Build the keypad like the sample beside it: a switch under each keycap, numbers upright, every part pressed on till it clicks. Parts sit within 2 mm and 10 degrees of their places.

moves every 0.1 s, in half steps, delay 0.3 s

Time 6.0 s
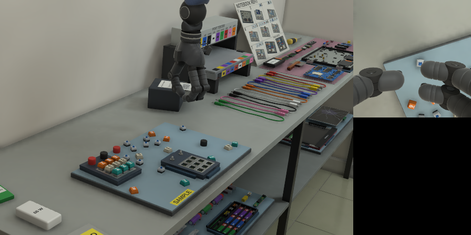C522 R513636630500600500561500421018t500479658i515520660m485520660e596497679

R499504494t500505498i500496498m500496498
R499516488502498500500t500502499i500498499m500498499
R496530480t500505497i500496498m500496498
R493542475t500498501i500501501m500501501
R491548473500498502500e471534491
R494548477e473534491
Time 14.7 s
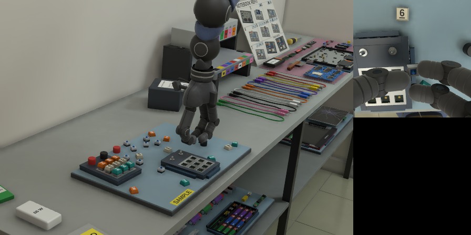C522 R521648573500600500558500582003t500485658i515515661m485507658e566499649

hold
hold
hold
hold
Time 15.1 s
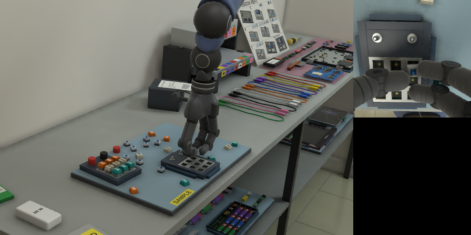C522 R522653568500600500555500584003t500485658i515515661m485507658e563502646

R500502498502506500500
R498504498502512500500
R500506496
R500506498500504500500
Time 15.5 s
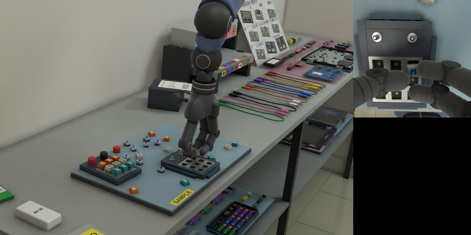C522 R522653568500600500555500584003t500485658i515515661m485507658e563503646

R502508498
R502506498
hold
hold
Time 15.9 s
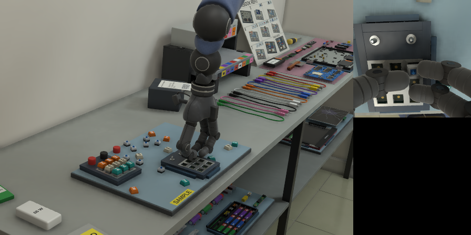C522 R522655568500600500559500580003t500485658i515515661m485507658e562504646

hold
R500500498t500502499i500496498
Rt500500499i500499500
Rt500498500i500502500m500502500
Rt500497500i500503500m500503500
